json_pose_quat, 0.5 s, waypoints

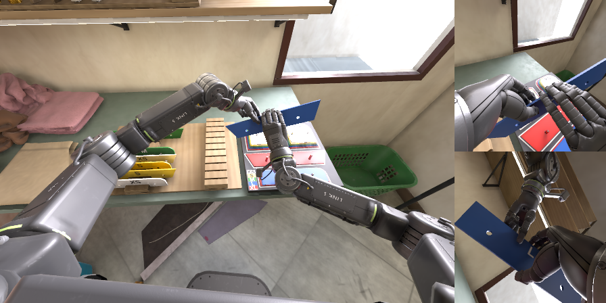R 578 -98 187, 96 -7 -27, 27 43 86, 54, tips 13 6 105, 18 73 106, 3 73 105, -11 73 102, -23 70 91. L 589 -62 189, -24 -65 -72, -97 16 19, 2, tips 12 -30 104, 20 -45 105, 4 -45 105, -8 -36 47, -19 -35 42. Base. Head 4 51. Camera 130 5 582, 63 5 -78, 8 -100 0
{"right": {"position": [0.578, -0.098, 0.187], "rotation": [0.528, 0.441, 0.662, 0.297], "gripper": 0.054, "thumb": [0.013, 0.006, 0.105], "index": [0.018, 0.073, 0.106], "middle": [0.003, 0.073, 0.105], "ring": [-0.011, 0.073, 0.102], "little": [-0.023, 0.070, 0.091]}, "left": {"position": [0.589, -0.062, 0.189], "rotation": [0.334, 0.627, -0.683, 0.171], "gripper": 0.002, "thumb": [0.012, -0.030, 0.104], "index": [0.020, -0.045, 0.105], "middle": [0.004, -0.045, 0.105], "ring": [-0.008, -0.036, 0.047], "little": [-0.019, -0.035, 0.042]}, "base": [0.000, 0.000, 0.000], "head": [0.076, 0.890]}

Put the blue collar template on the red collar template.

{"right": {"position": [0.579, -0.099, 0.187], "gripper": 0.040, "thumb": [0.013, 0.019, 0.104], "index": [0.018, 0.067, 0.106], "middle": [0.003, 0.068, 0.104], "ring": [-0.011, 0.072, 0.102], "little": [-0.023, 0.070, 0.092]}, "left": {"position": [0.596, -0.040, 0.207], "rotation": [0.333, 0.628, -0.683, 0.169], "gripper": 0.014, "thumb": [0.012, -0.025, 0.104], "index": [0.020, -0.052, 0.105], "middle": [0.004, -0.052, 0.105], "ring": [-0.008, -0.034, 0.051], "little": [-0.018, -0.034, 0.046]}, "head": [0.078, 0.890]}
